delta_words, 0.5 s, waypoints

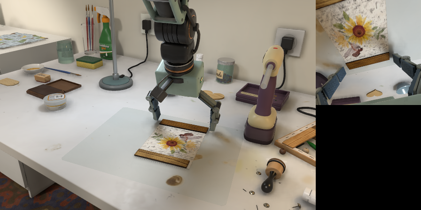R 70 361 653, 13 94 32, -93 0 37, 138. Camera 374, 0 43 90, 100 0 0

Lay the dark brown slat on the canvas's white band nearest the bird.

R left 25 up 75 near 40 tipaway 0
